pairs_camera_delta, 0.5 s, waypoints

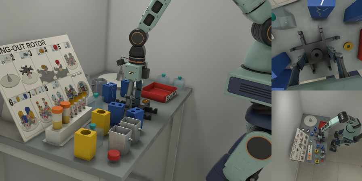R -11 64 1160, -8 94 33, 39 -28 88, 81. Base. Camera 468, 9 -94 -33

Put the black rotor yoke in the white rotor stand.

position x=+34 y=-101 z=+16 rotation rx=+0.0 ry=-0.1 rz=+0.2 grip=-10
